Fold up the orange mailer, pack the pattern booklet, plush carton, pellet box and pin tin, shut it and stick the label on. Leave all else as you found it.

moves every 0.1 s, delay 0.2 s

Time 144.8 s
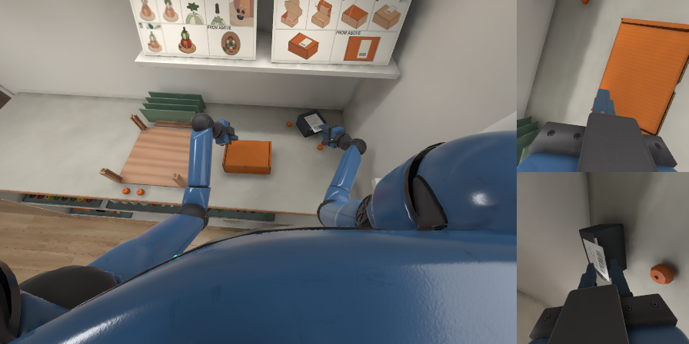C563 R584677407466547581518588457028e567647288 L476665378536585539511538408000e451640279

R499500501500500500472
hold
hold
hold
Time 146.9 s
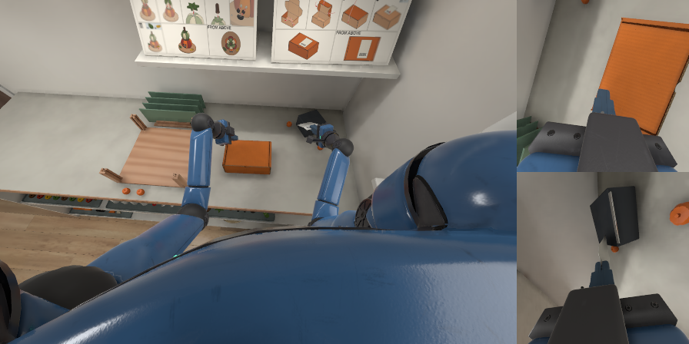C563 R560661391479546586513589456000e555652267 L476665378536585539511538408000e451640279

R450495477502505501500
R450495477502505500500
R450496477502506500500
R450496478502506501500
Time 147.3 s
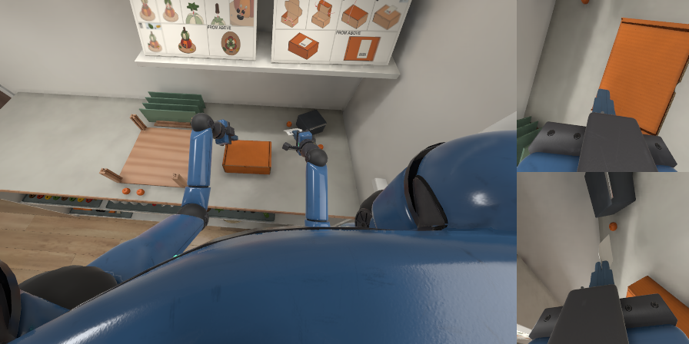C563 R541660382485544589509590457000e554652252 L476665378536585539511538408000e451640279

R450496478503506501500
R451497478503505501500
R451498478502505501500
R451499479502506501500
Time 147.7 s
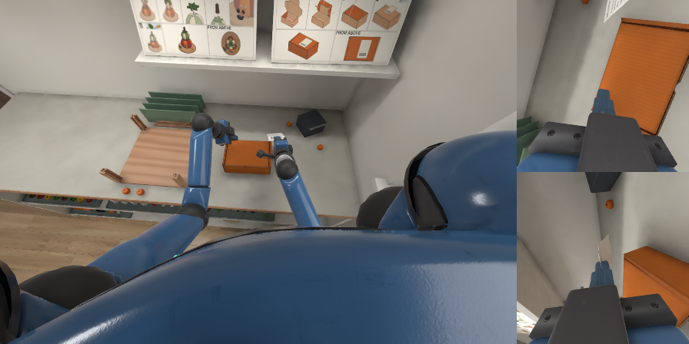C563 R516658370494540592504592460000e560651249 L476665378536585539511538408000e451640279

R453500479503506501500
R462503483503506500500
R473505488503505500500
R487504494502503501500
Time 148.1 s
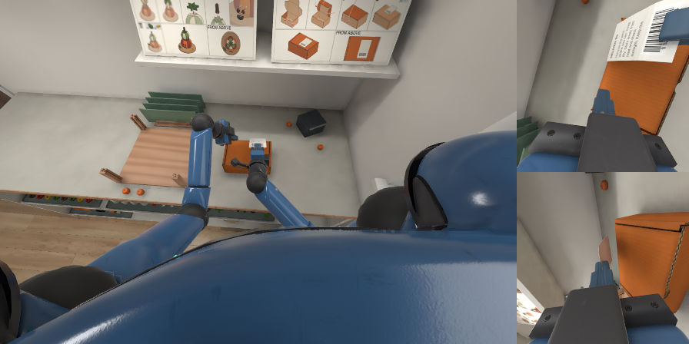C563 R499658362502536593500593464000e558652257 L476665378536585539511538408000e451640279

R497501498
hold
hold
hold
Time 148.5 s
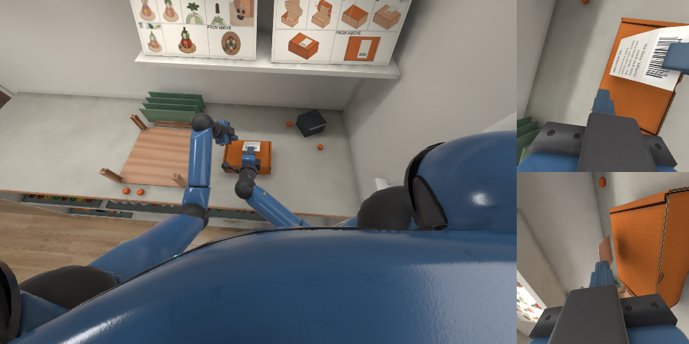C563 R495659361504534594498594466000e557652259 L476665378536585539511538408000e451640279

hold
R499511501 L512500500
R499521501 L526501499
R500523499 L539504498
